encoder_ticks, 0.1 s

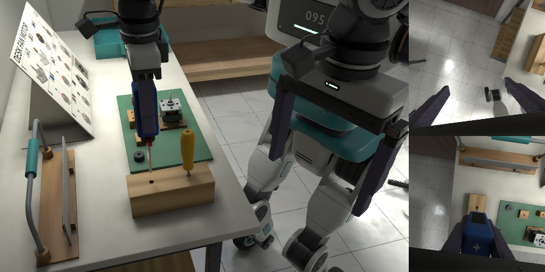R joints 111 9 -101 55 -69 96 -109, 561 -68 240, 0 0 -100, -43 -90 0, 42. L joints 130 39 -116 78 -61 97 -146, 505 270 302, 0 0 -100, 0 -100 0, 128. Torso joints 331. Base. Camera 875 441 652, -54 -59 -61, -75 66 3
3310,2146,901,2678,1266,3137,811,42,3528,2489,728,2935,1358,3157,388,128,331,0,0,2048

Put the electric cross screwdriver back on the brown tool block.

3311,2147,901,2678,1266,3139,811,32,3528,2489,728,2936,1358,3157,388,128,331,0,0,2048
